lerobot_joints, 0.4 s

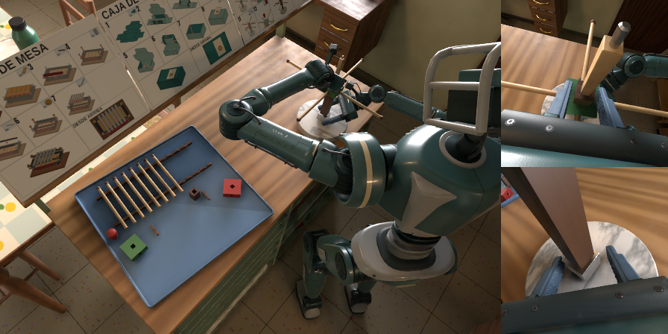R joints 50 12 -67 70 96 -46 -59, 497 119 860, 3 85 -52, 100 -4 0, 67. L joints 90 59 -92 119 -104 42 19, 493 118 1042, 50 -56 -67, -74 -67 0, 38. Torso joints 413. Base. Camera -382 544 1916, 53 -10 -84, -11 -99 4
{"right_j1.pos": 49.9, "right_j2.pos": 12.4, "right_j3.pos": -66.7, "right_j4.pos": 69.7, "right_j5.pos": 96.3, "right_j6.pos": -45.6, "right_j7.pos": -58.9, "right_grip.pos": 60, "left_j1.pos": 90.1, "left_j2.pos": 59.0, "left_j3.pos": -91.7, "left_j4.pos": 119.3, "left_j5.pos": -104.2, "left_j6.pos": 41.9, "left_j7.pos": 18.7, "left_grip.pos": 35, "t1.pos": 412.8, "forward.pos": 0.0, "left.pos": 0.0, "turn_left.pos": 0.0}

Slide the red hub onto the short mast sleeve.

{"right_j1.pos": 49.6, "right_j2.pos": 11.6, "right_j3.pos": -68.4, "right_j4.pos": 67.4, "right_j5.pos": 94.5, "right_j6.pos": -45.7, "right_j7.pos": -59.0, "right_grip.pos": 60, "left_j1.pos": 91.7, "left_j2.pos": 62.9, "left_j3.pos": -90.4, "left_j4.pos": 121.3, "left_j5.pos": -99.1, "left_j6.pos": 43.3, "left_j7.pos": 14.6, "left_grip.pos": 35, "t1.pos": 411.5, "forward.pos": -0.1, "left.pos": 0.1, "turn_left.pos": 0.0}
